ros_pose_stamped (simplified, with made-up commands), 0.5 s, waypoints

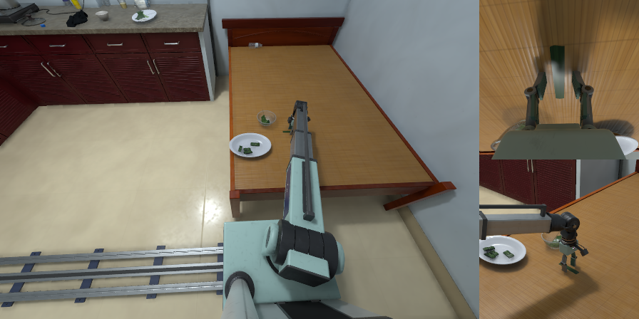R 859 -265 428, 0 0 -100, -100 3 0, 47. Camera 24 167 1345, 54 -2 -84, -4 -100 0
pose: {position: {x: 0.8592, y: -0.2649, z: 0.4277}, orientation: {x: -0.695, y: 0.719, z: 0.000, w: 0.000}}
gripper: {position: 0.0469}

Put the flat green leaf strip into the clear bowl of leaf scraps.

pose: {position: {x: 0.8596, y: -0.2650, z: 0.4248}, orientation: {x: -0.695, y: 0.719, z: 0.000, w: 0.000}}
gripper: {position: 0.0288}
